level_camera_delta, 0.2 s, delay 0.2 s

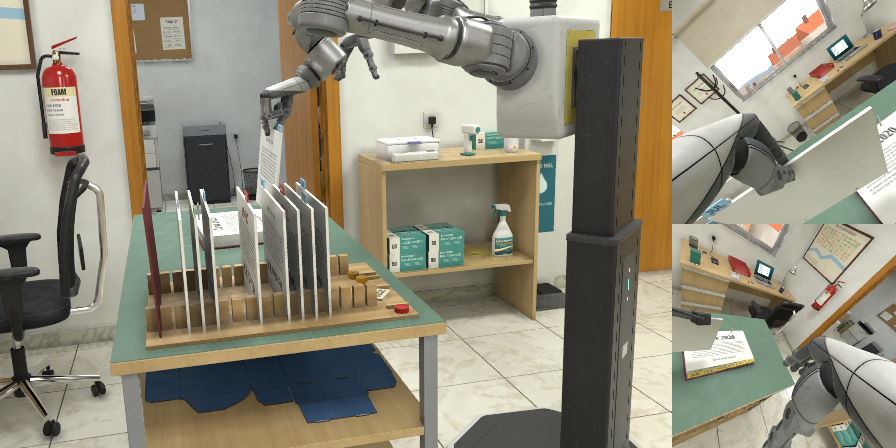R 53 50 2037, 0 100 0, -81 0 58, 104, tips 9 -10 133, 25 112 135, 7 113 135, -11 113 131. L -169 174 1815, -21 98 -6, 94 22 25, 0, tips 17 -44 134, 18 -58 135, 7 -48 68, -11 -46 60. Base. Camera 1333, -1 23 97, 100 3 0

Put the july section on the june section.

R500500500500500500500 L434502588491498530500t504467483i507534480m500500500r500501500 B500500500
